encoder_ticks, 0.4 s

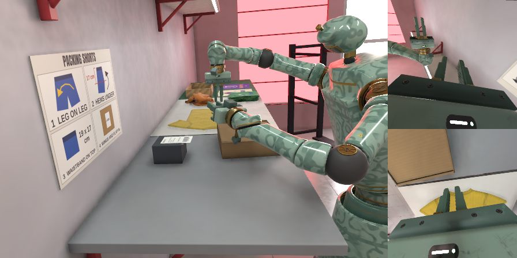R joints 131 27 -97 69 -115 122 -95, 638 -186 173, 1 1 -100, 100 9 1, 14. L joints 82 51 -64 107 -18 8 -95, 647 88 208, 53 -84 16, 83 54 10, 26. Torso joints 147. Base. Camera 603 1116 435, 11 -95 -29, -99 -10 -7
3534,2355,941,2836,738,3438,968,14,2981,2624,1325,3264,1839,2135,967,26,147,0,0,2048

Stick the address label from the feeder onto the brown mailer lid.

3532,2355,941,2835,738,3437,968,14,2983,2575,1289,3273,2045,1830,1402,26,148,0,0,2048
